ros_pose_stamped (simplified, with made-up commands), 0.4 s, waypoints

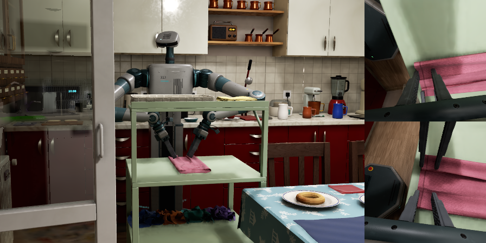R 480 -50 820, -1 46 -89, 100 1 0, 32. L 479 48 821, 0 -45 -89, 100 0 0, 32. Base. Camera 2793 -467 1301, -97 20 -12, 20 98 1
right_pose: {position: {x: 0.4797, y: -0.0498, z: 0.8199}, orientation: {x: -0.685, y: -0.688, z: -0.166, w: 0.169}}
right_gripper: {position: 0.0321}
left_pose: {position: {x: 0.4789, y: 0.0478, z: 0.8213}, orientation: {x: 0.689, y: 0.686, z: -0.167, w: 0.164}}
left_gripper: {position: 0.0320}
base: {forward: 0.0000, left: 0.0000, turn_left: 0.000}

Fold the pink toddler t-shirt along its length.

right_pose: {position: {x: 0.4802, y: -0.0506, z: 0.8159}, orientation: {x: -0.686, y: -0.689, z: -0.166, w: 0.167}}
right_gripper: {position: 0.0241}
left_pose: {position: {x: 0.4802, y: 0.0478, z: 0.8187}, orientation: {x: 0.689, y: 0.686, z: -0.167, w: 0.163}}
left_gripper: {position: 0.0240}
